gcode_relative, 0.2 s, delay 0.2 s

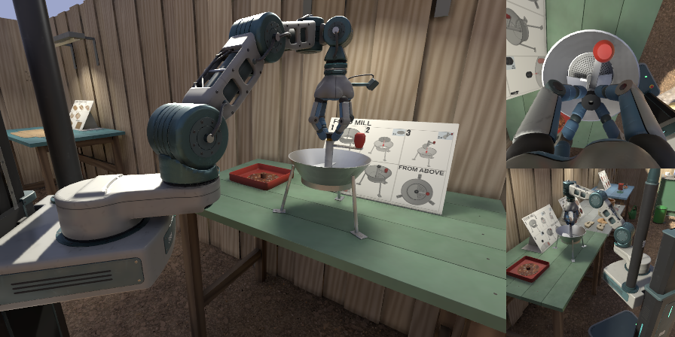R 617 182 253, 0 0 -100, -99 -11 0, 27, tips 0 -22 156, 23 0 157, 0 23 157, -22 0 157. Base. Camera 243 -495 373, 20 94 -29, 98 -21 -1

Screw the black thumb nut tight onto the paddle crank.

G91 G1 X0.1 Y0.0 Z-1.4 A0.0 B0.1 C3.2 S28.3
M100 (thumb) 0.0 -12.7 5.1
M100 (index) 21.3 -0.5 10.1
M100 (middle) -0.5 20.8 9.7
M100 (ring) -20.2 -0.5 9.6
